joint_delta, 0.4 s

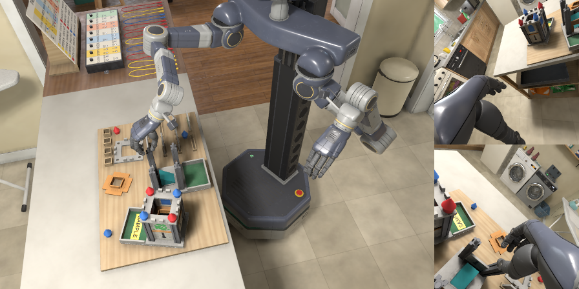R joints 13 101 -92 72 63 -83 81, 620 -52 218, 2 1 -100, 94 -35 2, 20, tips 15 29 124, 22 64 126, 4 64 125, -13 65 122, -28 67 109. L joints -77 -66 147 121 90 -113 5, 275 412 279, 0 0 -100, -100 0 0, 96, tips 15 12 123, 21 -106 124, 4 -106 125, -13 -107 122, -28 -104 102. Torso joints 545. Base. Camera 970 745 1219, -41 -49 -77, -74 67 -3

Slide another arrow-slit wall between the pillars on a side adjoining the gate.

R664487494666490518524501t500500500i500500500m500499500r500500500l500500500 L500501499499499500499500 B500500500
